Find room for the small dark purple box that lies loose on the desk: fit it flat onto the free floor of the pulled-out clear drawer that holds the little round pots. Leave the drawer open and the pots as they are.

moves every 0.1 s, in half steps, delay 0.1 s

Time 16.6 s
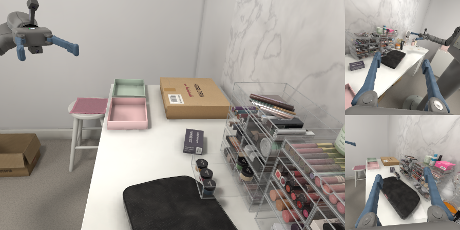C529 R503549278535507594590471469124e420549159 L422549413568507427427495432124e322578407

hold
L516504501501498503500
L539512505504494508500
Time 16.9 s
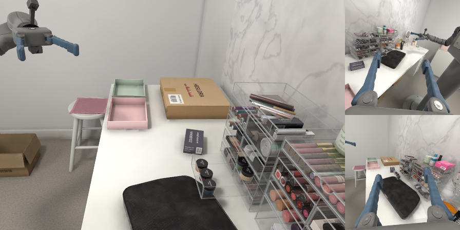C529 R503549278535507594590471469124e420549159 L422549413568507427427495432124e322578407

L573522510508488513500
L602530516512482519500
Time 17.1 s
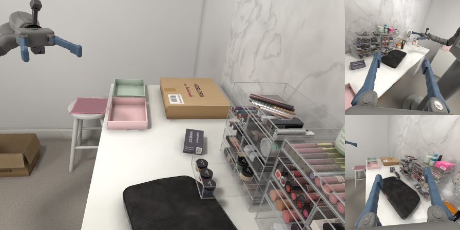C529 R503549278535507594590471469124e420549159 L425550413569509428428494431124e323578408

L624536520515478524500e563492537
L634540521514476526500
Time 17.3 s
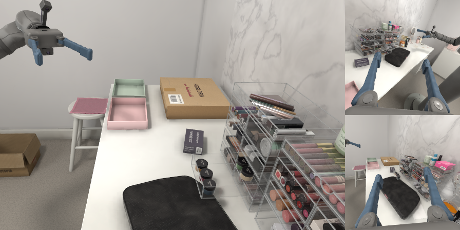C529 R503549278535507593590471469124e420549159 L434553414571515432432493427124e327577411

L639544521516476527500
L639548521516476527500
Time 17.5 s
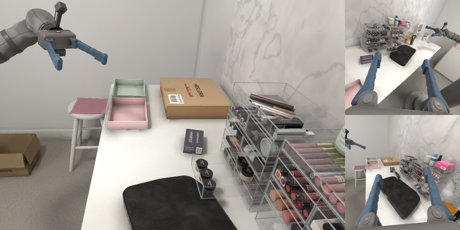C529 R503549278535507593590471468124e420549159 L445556416574524437437491423124e333576414

L637550520517476525500e587484535
L636552522517474525500e592486528
